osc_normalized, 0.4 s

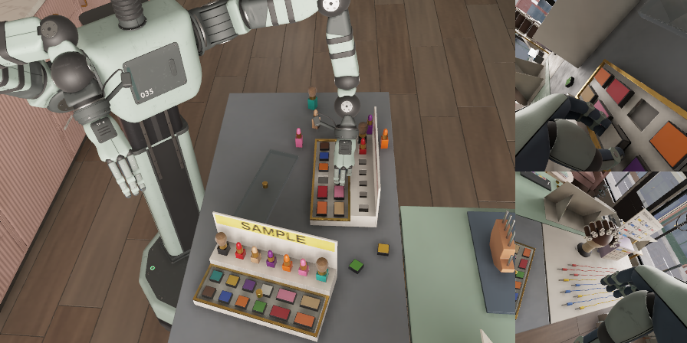R 462 -187 449, 0 0 -100, 100 0 0, 81, tips 13 -10 103, 18 89 104, 3 90 105, -11 90 102. L 411 350 37, 0 -2 -100, -77 64 -1, 23, tips 12 -20 105, 20 -57 105, 5 -56 105, -8 -35 47. Base. Camera 1184 -269 1120, -62 30 -72, 52 85 -10

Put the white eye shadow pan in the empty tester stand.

[0.000, 0.000, 0.000, 0.000, 0.000, 0.000, -1.00, 0.000, 0.000, 0.000, 0.000, 0.000, 0.000, 0.000, 0.000, 0.000, 0.000, 0.000, 0.000, -0.003, -0.001, -0.021, 0.000, 0.000, 0.000, 0.79, 0.000, 0.000, 0.000, 0.000, 0.000, 0.000, 0.000, 0.000, 0.000, 0.000, 0.000, 0.000, 0.000, 0.000, 0.000]
